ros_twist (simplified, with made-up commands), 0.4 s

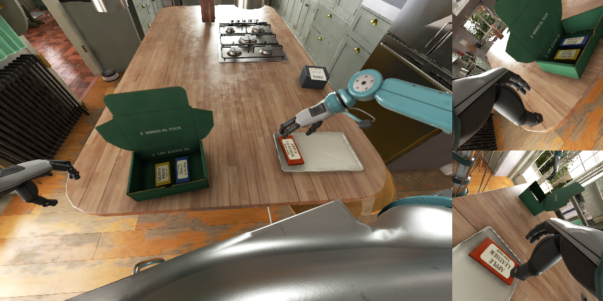R 387 -380 1034, 17 -3 -98, 20 98 1, 74, tips 15 2 124, 21 91 126, 4 91 126. L 398 342 1058, 0 0 -100, -87 50 0, 60, tips 15 -9 124, 21 -84 125, 4 -84 126. Base. Head -18 55. Camera 101 -22 1475, 55 -18 -82, -31 -95 0

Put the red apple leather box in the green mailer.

right_twist: {linear: {x: -0.001, y: -0.019, z: -0.078}, angular: {x: -0.01, y: 0.00, z: -0.01}}
right_gripper: {position: 0.074}
right_thumb: {thumb_x: 0.000, thumb_y: 0.000, thumb_z: 0.000}
right_index: {index_x: 0.000, index_y: 0.000, index_z: 0.000}
right_middle: {middle_x: 0.000, middle_y: 0.000, middle_z: 0.000}
left_twist: {linear: {x: 0.000, y: 0.000, z: 0.000}, angular: {x: 0.00, y: 0.00, z: 0.00}}
left_gripper: {position: 0.060}
left_thumb: {thumb_x: 0.000, thumb_y: 0.000, thumb_z: 0.000}
left_index: {index_x: 0.000, index_y: 0.000, index_z: 0.000}
left_middle: {middle_x: 0.000, middle_y: 0.000, middle_z: 0.000}
cmd_vel: {linear: {x: 0.000, y: 0.000}, angular: {z: 0.000}}
head: {pan: 0.00, tilt: 0.00}
